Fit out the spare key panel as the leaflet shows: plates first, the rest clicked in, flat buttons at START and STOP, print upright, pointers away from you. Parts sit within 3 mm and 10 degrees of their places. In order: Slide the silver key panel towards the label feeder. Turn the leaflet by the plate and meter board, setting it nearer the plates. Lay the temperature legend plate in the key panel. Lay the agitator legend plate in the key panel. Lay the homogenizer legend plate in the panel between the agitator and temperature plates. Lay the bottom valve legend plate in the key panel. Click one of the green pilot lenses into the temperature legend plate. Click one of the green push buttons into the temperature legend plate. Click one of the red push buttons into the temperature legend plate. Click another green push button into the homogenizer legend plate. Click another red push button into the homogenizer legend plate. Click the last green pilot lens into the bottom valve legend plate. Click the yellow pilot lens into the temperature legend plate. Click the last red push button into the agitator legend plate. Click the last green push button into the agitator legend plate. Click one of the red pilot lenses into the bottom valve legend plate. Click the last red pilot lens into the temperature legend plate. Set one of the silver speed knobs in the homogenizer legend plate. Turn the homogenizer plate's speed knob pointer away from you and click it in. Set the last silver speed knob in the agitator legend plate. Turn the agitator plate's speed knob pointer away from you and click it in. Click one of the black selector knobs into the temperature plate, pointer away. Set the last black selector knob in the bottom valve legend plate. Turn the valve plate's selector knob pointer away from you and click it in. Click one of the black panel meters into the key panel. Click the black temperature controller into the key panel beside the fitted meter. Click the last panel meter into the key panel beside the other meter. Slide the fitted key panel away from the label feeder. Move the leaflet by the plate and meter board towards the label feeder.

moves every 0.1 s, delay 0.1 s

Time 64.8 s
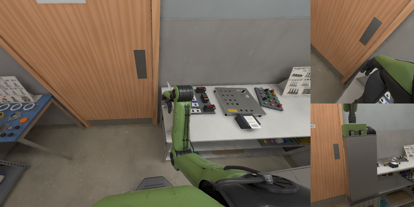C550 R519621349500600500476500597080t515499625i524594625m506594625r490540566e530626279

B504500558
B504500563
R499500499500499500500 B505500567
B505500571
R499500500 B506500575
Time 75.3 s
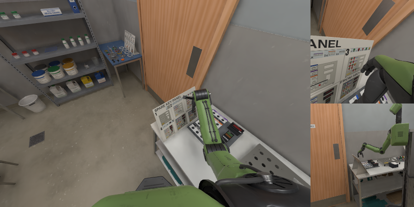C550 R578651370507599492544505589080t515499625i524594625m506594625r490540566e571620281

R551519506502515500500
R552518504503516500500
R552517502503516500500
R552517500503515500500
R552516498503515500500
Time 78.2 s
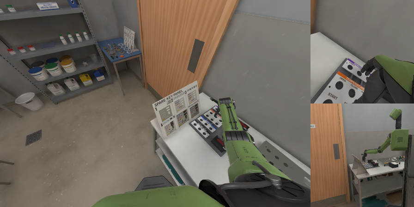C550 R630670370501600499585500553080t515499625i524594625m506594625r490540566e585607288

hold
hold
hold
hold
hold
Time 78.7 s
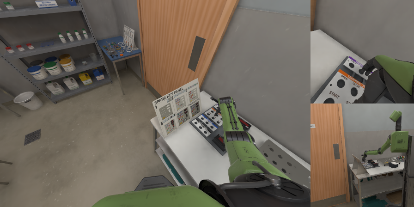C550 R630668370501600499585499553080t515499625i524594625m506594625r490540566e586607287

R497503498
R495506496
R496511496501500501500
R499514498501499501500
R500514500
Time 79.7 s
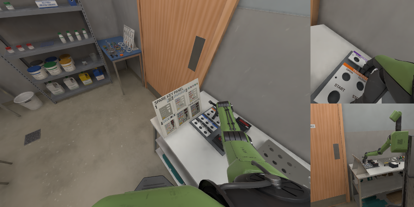C550 R629677369500600500584500555071t515503625i524589625m506589625r490540566e584608288

R500499499t500499500i500499500m500495500
R500499499t500503500i500499500m500499500
R500498500t500508500i500498500m500499500r500500497
R500498500i500497500
Rt500508500i500496500m500497500r500500497
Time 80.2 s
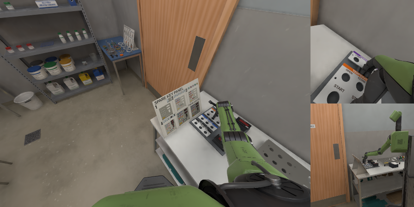C550 R629676369500600500584500555064t515508624i524586625m506587625r490541564e584608288

Rt500507500i500495500m500495500r500500497
Rt500507500i500494500m500493499
Rt500507500i499494500r500500497
R500500500t500507500m500494500r500501497
R500496500e500495500
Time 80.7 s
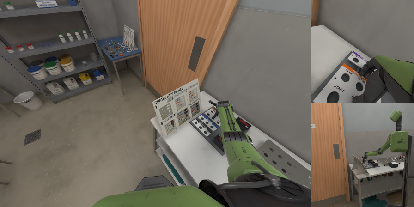C550 R629676369500600500584500555056t515512625i524581625m506583625r490541559e584608288

R500488500t500507499m500494499r500501497e500488500
R500479500e501482499
R500473499r500501498e501480497
R500472499e502478497
R500474499e501478499
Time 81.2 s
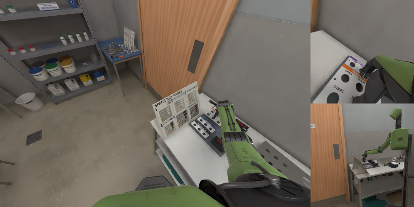C550 R629675369500600500584500555056t515511624i523580625m506583625r490542556e584610287

R500476500e500477500
R500479500e500477501
R500484500e498477502
R499492500
hold
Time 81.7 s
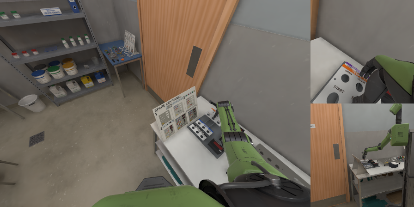C550 R629676369500600500584500555056t515511624i523580625m506583625r490543556e584609287

hold
hold
hold
R503498493500504500500
R506498486500507500500
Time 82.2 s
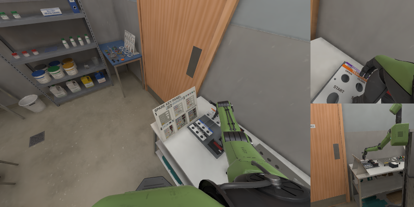C550 R629676368500600500585500553056t515511624i523580625m506583625r490543556e584608286

R507499481500509500500
R505499482500508500500
R502499489500505500500
hold
hold
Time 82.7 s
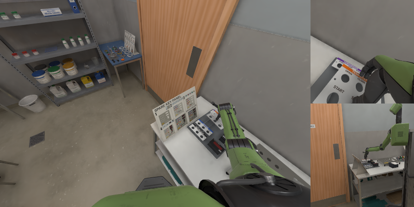C550 R631675361500600500590500544056t515511624i523580625m506583625r490543556e587611281

hold
hold
B500500504
B500500508
B500500508
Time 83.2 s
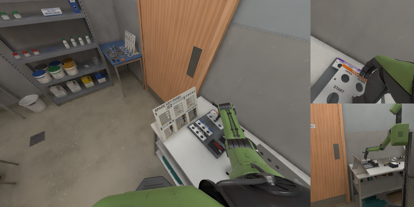C550 R631675361500600500590500544056t515511624i523580625m506583625r490543556e587611281

hold
hold
hold
R507495494501502499500
R513491487503504497500
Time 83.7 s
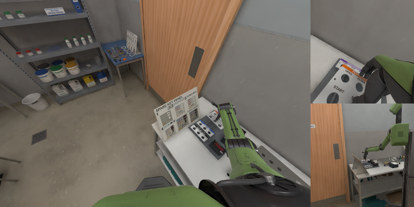C550 R632675361501600501590499543056t515511624i523580625m506583625r490543556e588611280

R514497474506503495500
R512505462508501494500
R510505454509498494500
R510497454509496494500
R512487457509496494500
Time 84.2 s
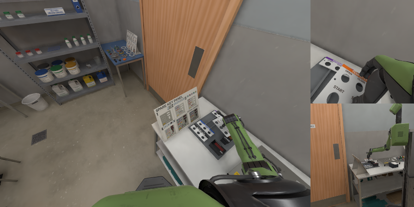C550 R639674342512598514590483541056t515511624i523580625m506583625r490543556e600612253

R516478461508496495500
R523471468506497494500
R529469475504498494500
R534474476502499494500
R535483473499500495500
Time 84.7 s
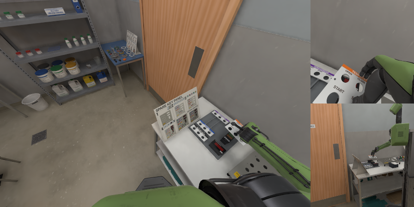C550 R651661328520595525585470544056t515511624i523580625m506583625r490543556e617593238

R528499464496500499500
R519514457494500502500
R510523453492500504500
R504527452492501506500
R499527451492501507500
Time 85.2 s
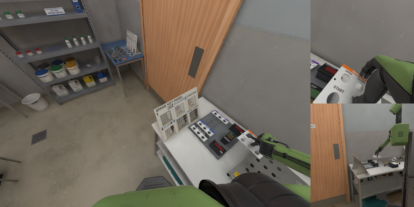C550 R662666305517597515586478547056t515511624i523580625m506583625r490543556e626569238

R497525451492501507500
R496523452492501507500
R496521453493502507500
R497518457494502507500
R498514463495501506500
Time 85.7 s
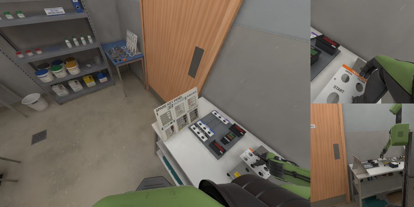C550 R660678282506600503588493546056t515511624i523580625m506583625r490543556e626568234

R500512471497501505500
R502509479498501504500
R501505489
hold
hold
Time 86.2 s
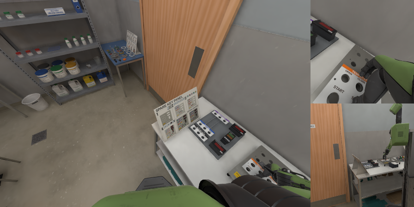C550 R660683271499600499589501545056t515511624i523580625m506583625r490543556e625570228

hold
hold
R500500500
R502501500500499500500
R504502500
R505502500501499500500
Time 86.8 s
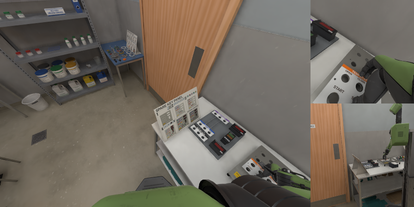C550 R661683271499600499589501546056t515511624i523580625m506583625r490543556e625570227

R504503500
R501504501501500500500
R500505500501500499500
R500505500
R500505500
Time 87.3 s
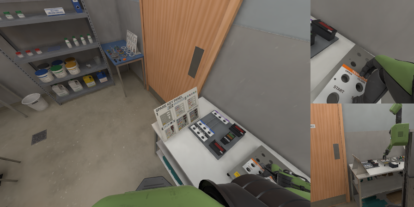C550 R662685271500600501588500547056t515511624i523580625m506583625r490543556e623575224

R499504500501500500500
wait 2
R500501500
hold
R500500500
hold
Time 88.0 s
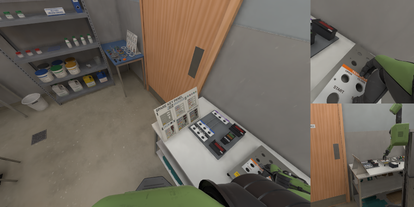C550 R662686271500600502588499547056t515511624i523580625m506582625r490543556e623577223

hold
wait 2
R500501500t501507500i500499500m500496500
Rt501502500i500503500m500501500r500499503
R499501500t500496500i501508500m500506500r500499505
Rt500493500i501510500m500508500r501497507
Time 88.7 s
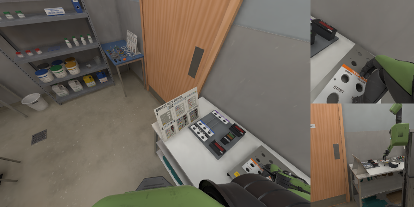C550 R662686271500600502588499547056t515511624i523581625m506583625r490542558e623577223

R500500500t500491500i501509500m500507500r500498507
R500497500500501500500t501492500i500504500r500499505
R500493500500502500500t501493500
R500489500500504499500t500499500
R499488500500506497500t500501500
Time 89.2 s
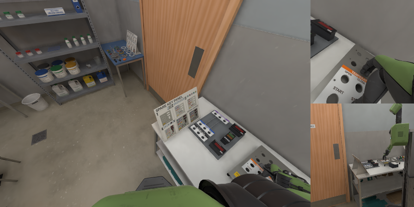C550 R662685271499600502589500545074t515502624i524591626m506591625r490540566e623575224

R499489500500508495500
R498489500501509493500t500502500
R496489502502509493500t500504500i500496500m500496500
R487489513504506494500t500505500m500495500
R478490526505503496500t500505500i500496500m500495500
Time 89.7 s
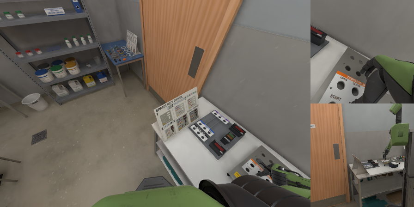C550 R662679271509600502594491532072t515503624i524590626m506590625r490540566e625568230

R475488539505500496500t500505500i500496500m500495500
R476486547505497495500t500505500i500495500
R476485550504496495500t500504500i500498500m500498500
R474485550502496496500t500502500i500498500m500499500
R470487548501496497500t500504500i500498500m500498500
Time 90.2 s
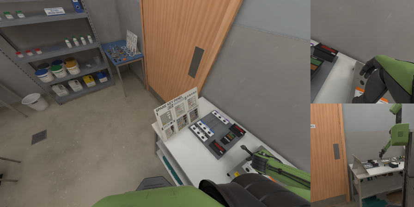C550 R650673292517598511593480532057t515511624i524583626m506583625r490540566e624575230

R467489547501495499500t499500500i500499500m500499500
R464492545500495502500
R462495543500495503500t500498500
R462497542499496504500t500499500
R464498544498496505500
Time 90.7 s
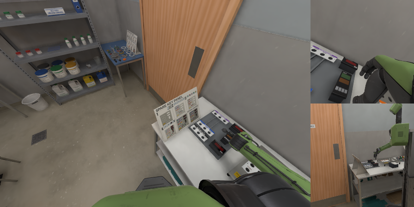C550 R630668318515598513590481539055t515512624i524582626m506582625r490540566e611602234

R466498546496496505500
R469495548495496505500
R473492547494496505500
R476490544494495504500
R480491536495495504500
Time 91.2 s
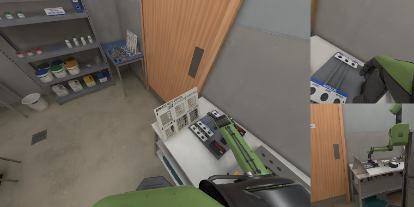C550 R615666340507600506589491546056t515511624i524582626m506582625r490540566e596617251

R484493527496495503500
R490496515498497502500
hold
hold
hold
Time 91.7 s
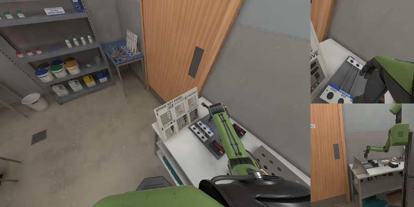C550 R608663352502600500586499552056t515511624i524582626m506582625r490540566e588619264

hold
hold
R500504500e500504500
R500511500e500511500
R500519500e500519500
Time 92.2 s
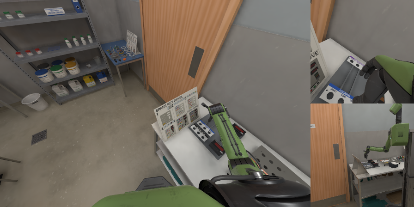C550 R608663352502600500586499552056t515511624i524582626m506582625r490540566e588620264

R500525500e499523499
R499528500e499524499
R499526500e499523500
R499523500e500523500
R500522500e500522500
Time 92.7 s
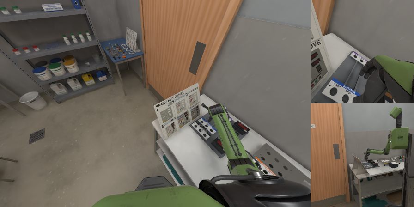C550 R608665351501600500586499552056t515511624i524582626m506582625r490540566e588619264

R500523500e500522500
R500522500e500522500
R499517500e501522501
R499509501e501514501
hold
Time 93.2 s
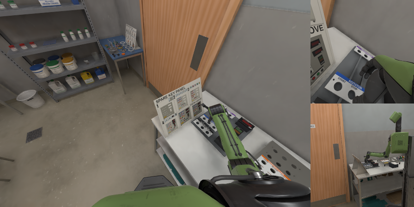C550 R608664351502600500586499552056t515511624i524582626m506582625r490540566e588619264

hold
R500500499
hold
hold
R499502499
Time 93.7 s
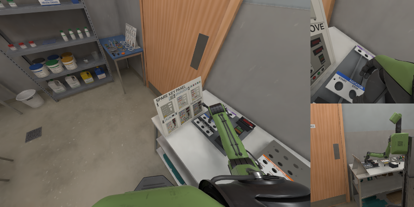C550 R608663352502600500586499552056t515511624i524582626m506582625r490540566e588619264

R497505498500500501500
R497509498
R499512499500499501500
R500514500500498501500
R500514500t500501500i500499500m500499500
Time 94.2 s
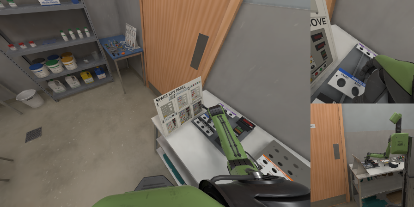C550 R607668351500600500585500553056t515511624i524582626m506582625r490540566e587620263

R500511499500499501500t500505500i500495500m500495500
R500506500
R500503500t500505500i500495500m500495500
Rt500499500i500499500m500499500
Rt500504500i500498500m500499500
Rt501507499i500497499m500498499r500500497
